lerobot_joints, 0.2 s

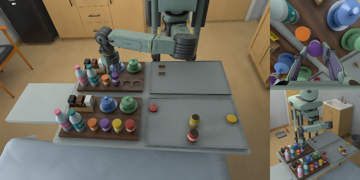R joints -12 108 82 113 70 90 23, 519 -320 107, 0 0 -100, -81 58 0, 43. Torso joints 602. Base. Camera 1206 -3 804, -63 -19 -76, -18 98 -10
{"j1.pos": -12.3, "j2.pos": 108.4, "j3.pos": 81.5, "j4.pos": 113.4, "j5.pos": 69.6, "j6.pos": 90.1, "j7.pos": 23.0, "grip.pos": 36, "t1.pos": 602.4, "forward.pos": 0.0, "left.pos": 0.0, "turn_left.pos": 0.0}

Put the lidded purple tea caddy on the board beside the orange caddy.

{"j1.pos": -12.3, "j2.pos": 107.9, "j3.pos": 82.4, "j4.pos": 114.0, "j5.pos": 70.4, "j6.pos": 89.4, "j7.pos": 22.4, "grip.pos": 23, "t1.pos": 602.4, "forward.pos": -0.2, "left.pos": 0.0, "turn_left.pos": 0.0}
